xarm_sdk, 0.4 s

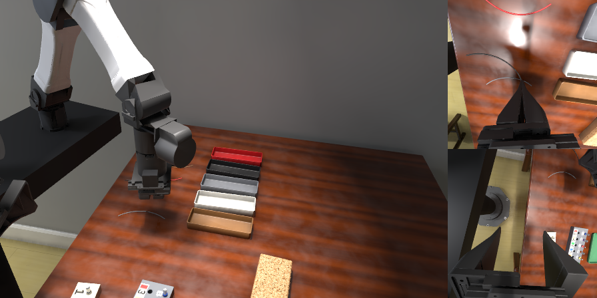R 274 -15 163, 2 34 -94, 97 21 10, 75. L 400 223 51, 1 -2 -100, 90 44 0, 0. Camera 739 -307 573, -28 79 -54, 93 36 5
right.set_servo_cartesian([274.2, -15.3, 162.6, 173.9, -19.0, 104.1])
right.set_gripper_position(850)
left.set_servo_cartesian([400.3, 222.8, 50.6, 179.8, 1.4, 116.4])
left.set_gripper_position(0)

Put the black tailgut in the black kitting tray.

left.set_servo_cartesian([399.9, 223.5, 52.8, 179.8, 1.4, 116.3])
